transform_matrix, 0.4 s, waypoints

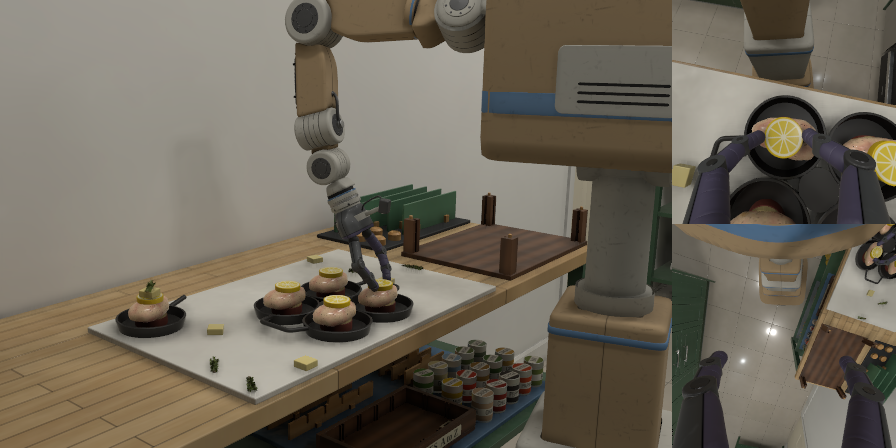R 283 29 536, 0 0 -100, 0 100 0, 126, tips 0 -74 146, 0 74 147. L -8 425 77, 0 -46 -89, -100 1 0, 42, tips 0 29 146, 0 -30 146. Base. Camera -1359 -126 544, 88 42 -24, 43 -90 0
right matrix: -1.000 -0.001 -0.001 0.283 -0.001 1.000 -0.003 0.029 0.001 -0.003 -1.000 0.536; gripper: 0.126; thumb: 0.000 -0.074 0.146; index: 0.000 0.074 0.147
left matrix: -0.008 -1.000 -0.003 -0.008 -0.890 0.008 -0.456 0.425 0.456 -0.001 -0.890 0.077; gripper: 0.042; thumb: 0.000 0.029 0.146; index: 0.000 -0.030 0.146
base: 0.000 0.000 0.000

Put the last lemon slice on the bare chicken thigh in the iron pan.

right matrix: -1.000 -0.001 0.000 0.283 -0.001 1.000 -0.002 0.029 0.000 -0.002 -1.000 0.536
left matrix: 0.040 -0.999 0.020 -0.002 -0.889 -0.044 -0.456 0.426 0.456 0.001 -0.890 0.094; gripper: 0.056; thumb: 0.000 0.038 0.146; index: 0.000 -0.038 0.147
